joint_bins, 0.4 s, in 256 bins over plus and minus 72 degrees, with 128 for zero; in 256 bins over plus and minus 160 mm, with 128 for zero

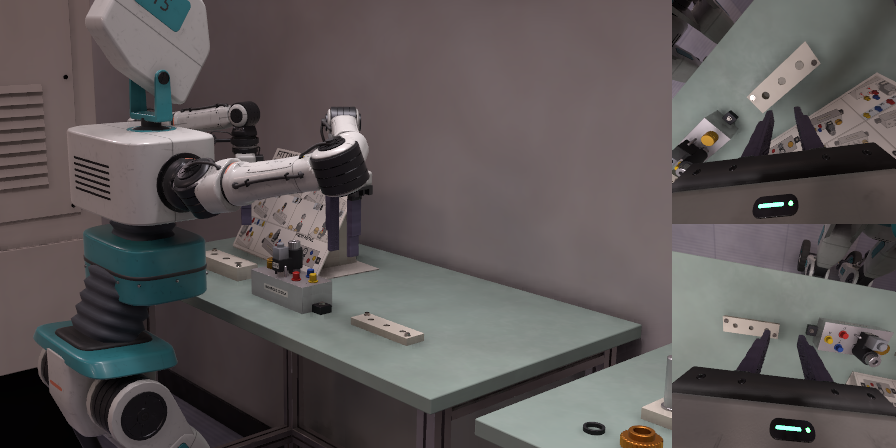R joints 127 71 -108 126 -71 96 52, 340 -296 986, 1 1 -100, -3 100 1, 50. L joints 95 45 -82 112 98 -100 -144, 412 180 956, 0 0 -100, 52 85 0, 38. Torso joints 311. Base. Camera -839 -1777 1462, 60 77 -22, 79 -62 0

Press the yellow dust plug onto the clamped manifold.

129 132 129 127 128 132 124 101 128 128 128 128 128 128 128 76 128 128 128 128
